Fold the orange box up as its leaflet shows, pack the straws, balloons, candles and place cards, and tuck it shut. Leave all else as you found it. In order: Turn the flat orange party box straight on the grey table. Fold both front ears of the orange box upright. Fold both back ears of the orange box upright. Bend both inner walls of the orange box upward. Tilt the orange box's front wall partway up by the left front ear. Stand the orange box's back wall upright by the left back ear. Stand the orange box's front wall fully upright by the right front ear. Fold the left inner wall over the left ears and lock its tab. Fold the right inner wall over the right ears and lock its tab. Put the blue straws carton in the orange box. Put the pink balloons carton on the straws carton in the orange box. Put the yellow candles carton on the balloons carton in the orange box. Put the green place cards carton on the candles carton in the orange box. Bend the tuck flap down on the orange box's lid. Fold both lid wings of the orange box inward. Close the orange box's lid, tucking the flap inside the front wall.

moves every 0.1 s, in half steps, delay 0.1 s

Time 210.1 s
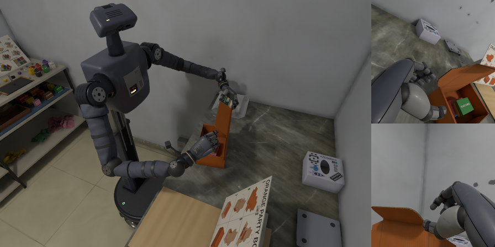C542 R524677425559530575557419488013t516528624i515567626m507544570r490540562l478540557e408700402 L552698519462535414408490537058t515490625i521417625m504416626r487416621l472414609e478674611

R506496451504504533500m500500502r500500502 L485450518504496495500
R506496451504504533500m500500502l501500501
R507496454504502533500m500500502r500501501e495438435 L500500500
R510498453504502533500m500500502r500501501
R508498452504504533500m500500502l500499501
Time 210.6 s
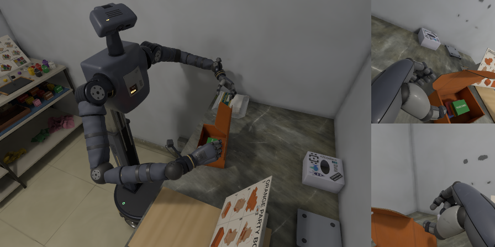C542 R525677412549544575578440484013t515527624i515567625m507543573r490540565l479540559e407685384 L549689523465538414406492534058t515490625i521417625m504416626r487416621l472414609e476669615

R505496455504504531500
R501496471504502520500
hold
R500502500499500502500
hold
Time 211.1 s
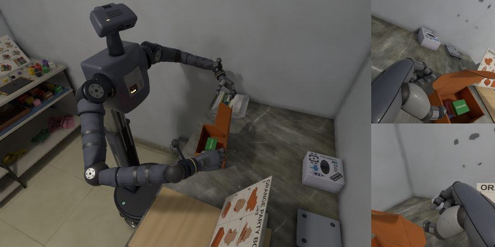C542 R526676404542550576588456481013t515527624i515567625m507543574r490540566l479539560e407678379 L549689523465538414406492534058t515490625i521417625m504416626r487416621l472414609e476669615

hold
hold
L497498501
R497500501 L497496503
hold
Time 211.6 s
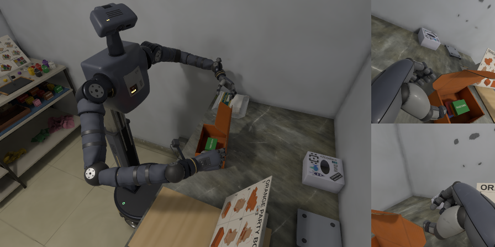C542 R526677404542551575588456481013t515527624i515567625m507543574r490540566l479539560e407678379 L549689523465538414406492534058t515490625i521417625m504416626r487416621l472414609e475669616

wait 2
Li500499500
Lt500503500i499496501m500505498r500501500
Lt500509500i498489501m501519489r500515495l501506501
Lt501517500i496483500m502537468r501537478l504529495
Lt500519499i495484498m502533460r502539459l507547472
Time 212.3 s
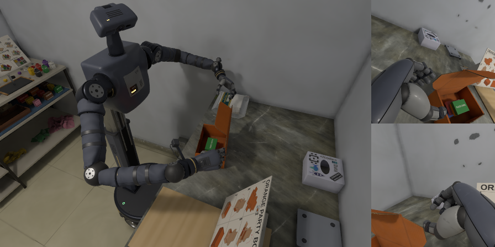C542 R526677404542551575588456481013t515527624i515567625m507543574r490540566l479539560e407678379 L549689523465538414406492534061t515495625i519408626m504430619r487426619l473418610e475669616

Lt500513498i496490497m502518463r504525452l506538454
Ll503516458
L498500499m500501491l500501480
Lr500500496l500499495
Ll501500498 B499500500
